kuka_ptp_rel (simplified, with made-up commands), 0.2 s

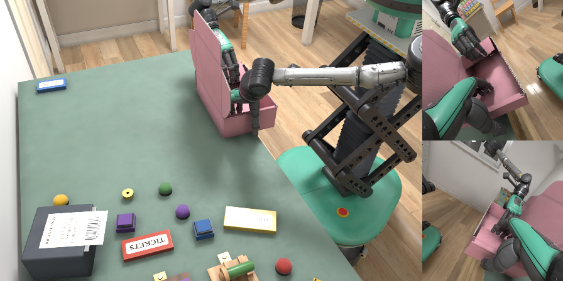R joints 40 28 -31 77 91 -84 -65, 482 -100 854, -15 26 -95, 4 97 26, 67, tips 15 9 125, 21 90 126, 4 93 125, -12 89 121, -28 89 109. L joints 73 35 -86 75 -77 58 126, 514 92 822, -5 8 -99, -8 99 9, 84, tips 15 3 124, 21 -96 125, 4 -96 125, -13 -97 122, -27 -97 106. Torso joints 275. Base. Camera 886 799 1482, -26 -69 -68, -93 36 0

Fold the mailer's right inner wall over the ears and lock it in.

R: PTP_REL {A1 2.74, A2 -1.36, A3 -1.91, A4 -3.59, A5 -1.13, A6 -2.45, A7 1.83}
R: GRIP(62.5)
R: SET_thumb({thumb_x 0.1, thumb_y 1.0, thumb_z 0.0})
R: SET_index({index_x 0.6, index_y -1.1, index_z 0.0})
R: SET_middle({middle_x 0.1, middle_y -1.1, middle_z 0.0})
R: SET_ring({ring_x 0.2, ring_y 1.1, ring_z -0.2})
R: SET_little({little_x 0.2, little_y -1.2, little_z 0.3})
L: PTP_REL {A1 0.01, A2 0.03, A3 -0.01, A4 0.07, A5 -0.02, A6 -0.01, A7 0.04}
L: GRIP(92.8)
